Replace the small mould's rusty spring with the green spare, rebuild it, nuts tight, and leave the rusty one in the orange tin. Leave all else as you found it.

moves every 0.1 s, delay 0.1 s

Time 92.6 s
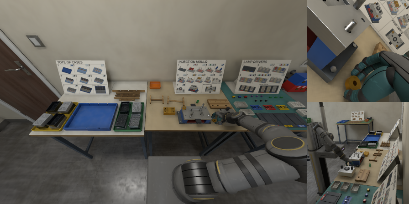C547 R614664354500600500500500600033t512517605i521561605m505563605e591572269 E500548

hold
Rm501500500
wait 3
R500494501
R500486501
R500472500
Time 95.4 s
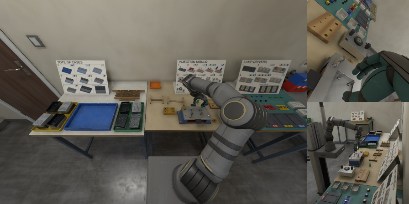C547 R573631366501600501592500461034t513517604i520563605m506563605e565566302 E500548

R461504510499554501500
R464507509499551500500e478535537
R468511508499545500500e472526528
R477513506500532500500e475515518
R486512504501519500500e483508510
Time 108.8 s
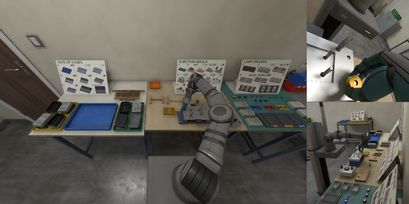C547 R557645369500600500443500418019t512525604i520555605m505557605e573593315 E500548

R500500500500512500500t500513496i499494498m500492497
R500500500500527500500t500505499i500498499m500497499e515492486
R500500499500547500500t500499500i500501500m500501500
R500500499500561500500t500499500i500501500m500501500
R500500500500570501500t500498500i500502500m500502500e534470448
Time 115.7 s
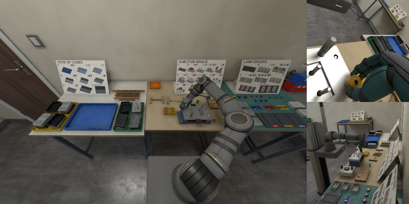C547 R557644369499600501419500442019t512525604i520556605m505557605e579592310 E500548

R500499500499472499500
R500499500499487499500
hold
hold
hold
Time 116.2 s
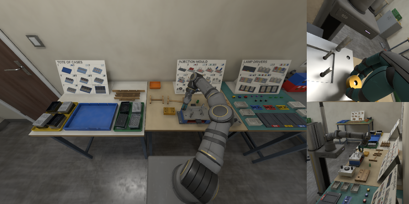C547 R557644369500600500443500418020t511524604i520556605m505557605e573592315 E500548

R500500500500512500500t501509498i499495499m500495499
R500501500500527500500t500501500i500501500m500500501
R500500500500547500500t500499500m500501500
R500500500500561500500t500499500i500502500m500502500e534478459
R500500499500570500500t501498500i500502500m500502499
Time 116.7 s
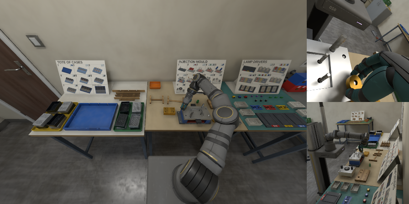C547 R557644369501600500417501444023t510523604i521558606m505558606e581589307 E500548

R500499498500573501500t501498500i500502500m500503500
R500499499500574501500t501494500i499505500m500505500e513457442
R500499499500575501500t501495500m500504500
R499500500500575501500i500503500m500502500
R500500499500574501500
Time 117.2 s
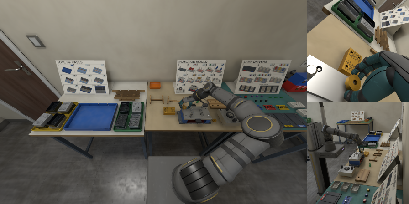C547 R557644369501600499412501548033t512517604i520563606m505563605e584569284 E500548

R500501499500569500500
R500502499500565499500
R500501500501554499500
R501497501502541499500
R502497501502529500500
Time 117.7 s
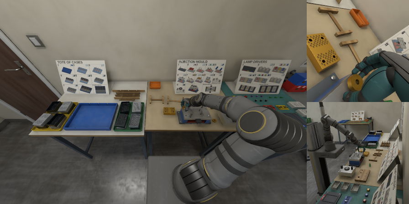C547 R557645369500600498490502599034t512517604i520563606m505563605e557551281 E500548

R501497501501523500500
R500498500500522500500
R500498501500522499500
R501499501500522499500
R501499501500530499500
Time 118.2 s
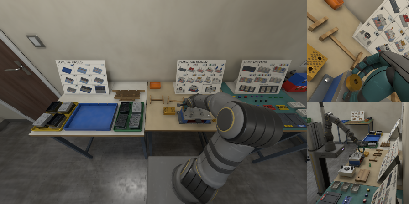C547 R556644369500600499526501597034t512517604i520563606m505563605e549549281 E500548

R501500501500543500500e503505513
R500499502501556499500e514511523
R501499503501565499500e527521536
R500498503501571499500e535534548
R500499501501574499500e538548555
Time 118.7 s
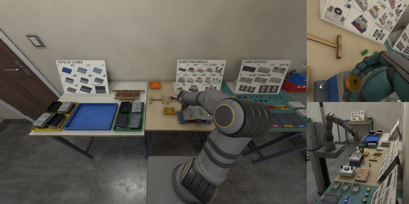C547 R557644369499600499584501554034t512517604i520563606m505563605e556555292 E500548

R500499500500575500500e528554555
R501500499499575500500
R501501499498574500500
R500501499498574500500
R500501499499570500500
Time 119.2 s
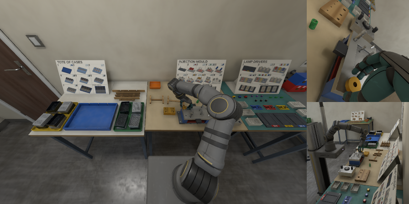C547 R557644369500600500585501447034t512517604i520563606m505563605e561576313 E500548

R500501499499558500500e489523519
R500501499499543500500t501504501i500495500m500496500e480507511
R500499500500524500500t501505501i500494500m500495500
Ri500494500m500495500
Rt500505500i500495500m500495500
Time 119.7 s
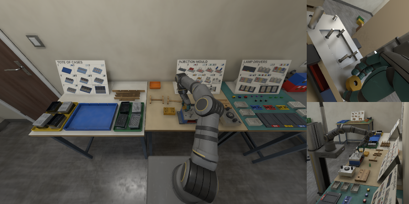C547 R557644369500600500530500405027t513520605i520559606m505560605e555581318 E500548

R501500500500500500500t500504499i499497499m500498499
Rt501510497i499495498m500495498
R500500500t501516495i499492498m500493497
Rt502518494i499492498m500492497
R500499500500496500500i499491498m500491497
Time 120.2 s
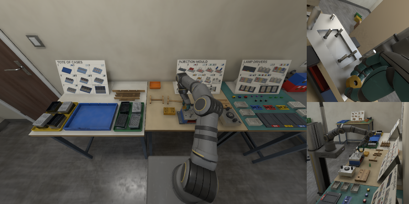C547 R557644369500600500529500404020t513524604i520555605m505557605e555581318 E500548

R500499499500485500500t501518495e503496497
R500499499500470500500e510493493
R500499499500452500500t501518494i498491497m500491497e514485486
R500499500500438501500e519478479
R500499500500429500500t500517495i498493498m500493498
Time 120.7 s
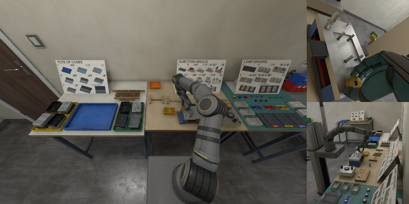C547 R557644369500600500572500430019t514524604i520554605m505556605e559577314 E500548

R500499500500426500500t500516495
R500499499500425500500
R501499499500426500500t500514496i500494499m500494498
R501499499500426500500t499514496
R501499499500426500500t499513496
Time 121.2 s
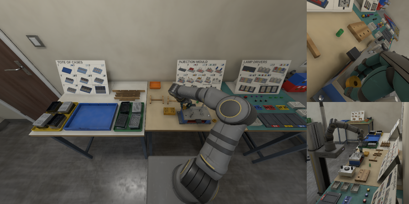C547 R557644369500600500594500534019t514523605i520554605m505556605e567562296 E500548

R501500499500426501500t499512496i499496498m500496498
R502500498500428501500t498510497i499497499m500496499
R502500499500432501500m500497499
R502500499500437501500t498512496i499494498m499494498
R502500500501440501500t499518494i499490497m499491496
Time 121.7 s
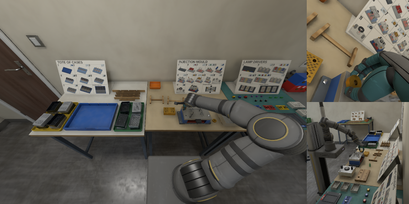C547 R556644369501600498515501599020t514524604i520556605m505557605e580562277 E500548

R503499501501441501500m499490496
R503499501501440501500t500518494
R503500501500435502500m500490497e538581514
R503500501499430502500e516557529
R502500501499426502500e495526544
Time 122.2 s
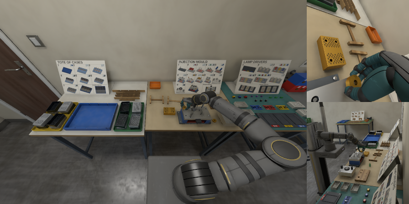C547 R557644369501600499429501570018t515525604i521555605m505557605e599591278 E500548

R502500501499425502500e479503555
R501500501500426502500t498517494e468494561
R501499502500426502500e459496564
R500499502500426501500e451499563
R500499502499429500500t498516495e446500556
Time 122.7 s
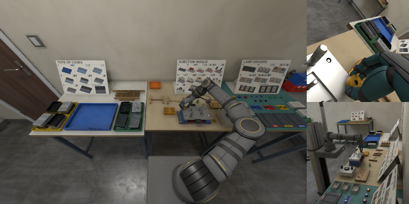C547 R557644369500600501406500466018t514525604i521555605m505557605e586592303 E500548

R500499501499441500500
R499499501499456500500e465502528
R500499501499475500500t499514496i498492498m500491497
Ri498493498
Rt499513496m500492497
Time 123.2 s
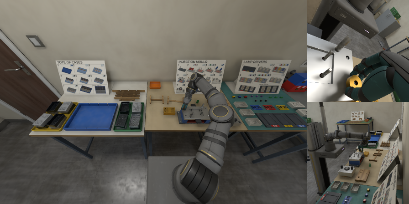C547 R557644369500600500443500418019t513525604i521555605m505557605e573593315 E500548

Rt499512496i498494498
Rt499511496m500493497
R499499500500504500500t499507498i499496499m500495498
R499500500500515500500t500502500i500499500m500499500
R500500500500530500500t500499500i501500500m500501500
R500500500500549500500t500499500i500501500m500501500
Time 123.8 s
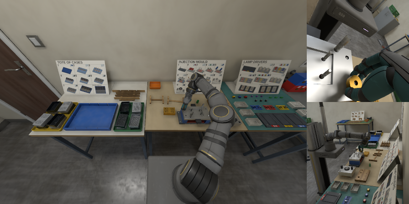C547 R557644369500600500431500428021t513523604i521556605m505558605e576592313 E500548

R500500500500563500500t500499500i500502500m500502500e535477456
R500500500500572500500t500498500i500503500m500502500
R500499500500574501500t500493500i499506500m500506500
R499499499500575501500t500492500i499506500m500504500e509455442
R499499499500574501500t500495500i499504500m500502500
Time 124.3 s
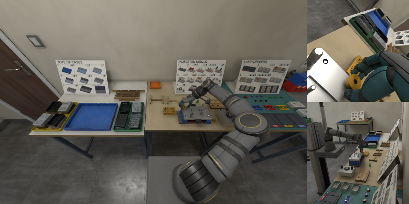C547 R557644369501600500402501521033t512518604i520562606m505563606e587578291 E500548

R500500499500575501500i500501500
R500500500501573501500m501499500
R500501499500569500500
R500502499500563499500
R501500500501552499500
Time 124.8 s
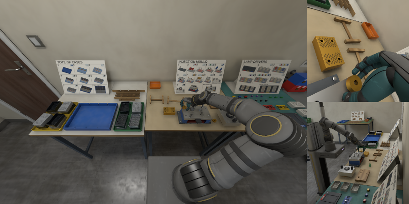C547 R556645369500600498471502596035t512515604i520563606m506563605e568555280 E500548

R501497502502538499500
R501496502502528500500
R501497501501523500500
R500498500500521500500
R501498500500521499500
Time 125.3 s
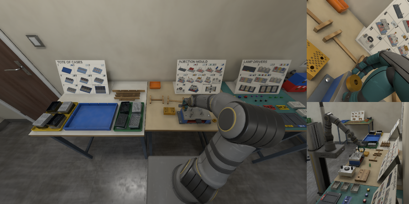C547 R557644369500600499517501598035t512515604i520563606m506563605e550549281 E500548

R501499501500523500500
R501500501500532499500
R501500502500545500500e505505514
R500499502501556499500e516512525
R501498503501565499500e529522537
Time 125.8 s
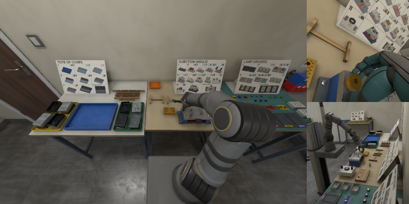C547 R557644369499600499566501575035t512515604i520563606m506563605e551551285 E500548

R500498502501570499500e536535549
R500499501500573499500e538549556
R500499500500574500500e529556556
R501500499499575500500
R501501499499575500500
